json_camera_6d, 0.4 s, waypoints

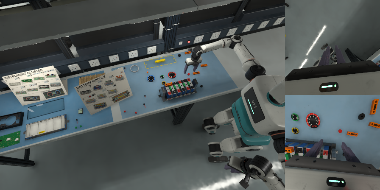R 438 -223 1395, 2 48 88, 97 -22 9, 81. L 485 409 832, 3 48 88, -88 -41 25, 22. Base. Camera 2004, -3 -48 -87
{"right": {"position": [0.438, -0.223, 1.395], "rotation": [-0.237, -0.852, 0.468, 0.971, -0.219, 0.095], "gripper": 0.081}, "left": {"position": [0.485, 0.409, 0.832], "rotation": [-0.479, 0.777, -0.409, -0.877, -0.407, 0.253], "gripper": 0.022}, "base": [0.000, 0.000, 0.000]}

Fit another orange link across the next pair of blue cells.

{"right": {"position": [0.541, -0.248, 1.481], "rotation": [-0.219, -0.853, 0.474, 0.975, -0.205, 0.081], "gripper": 0.084}, "left": {"position": [0.484, 0.409, 0.832], "rotation": [-0.479, 0.776, -0.410, -0.877, -0.407, 0.253], "gripper": 0.022}, "base": [0.000, 0.000, 0.000]}
